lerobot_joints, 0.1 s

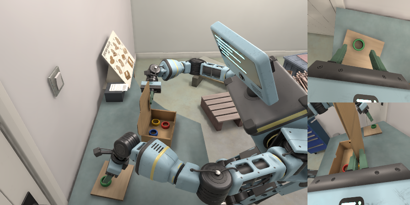R joints 107 52 -67 86 -39 59 -65, 598 -167 147, 10 95 -31, 99 -11 -2, 6. L joints 131 27 -93 60 -97 69 -151, 758 227 94, 46 -5 -89, -10 -100 0, 66. Torso joints 305. Base. Camera 553 731 864, 2 -78 -63, -100 0 -2
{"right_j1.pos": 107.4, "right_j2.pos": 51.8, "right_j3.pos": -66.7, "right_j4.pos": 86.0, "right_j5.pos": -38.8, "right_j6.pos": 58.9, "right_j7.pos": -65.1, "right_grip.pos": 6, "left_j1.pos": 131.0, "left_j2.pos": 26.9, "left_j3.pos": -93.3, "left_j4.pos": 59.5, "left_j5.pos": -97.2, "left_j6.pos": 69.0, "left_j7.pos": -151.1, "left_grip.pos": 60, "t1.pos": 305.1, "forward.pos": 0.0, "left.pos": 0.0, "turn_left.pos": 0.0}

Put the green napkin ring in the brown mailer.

{"right_j1.pos": 107.3, "right_j2.pos": 51.8, "right_j3.pos": -66.6, "right_j4.pos": 86.1, "right_j5.pos": -38.6, "right_j6.pos": 58.8, "right_j7.pos": -65.2, "right_grip.pos": 4, "left_j1.pos": 127.5, "left_j2.pos": 24.8, "left_j3.pos": -93.8, "left_j4.pos": 55.6, "left_j5.pos": -98.2, "left_j6.pos": 65.5, "left_j7.pos": -152.4, "left_grip.pos": 60, "t1.pos": 305.0, "forward.pos": -0.1, "left.pos": -0.1, "turn_left.pos": 0.0}
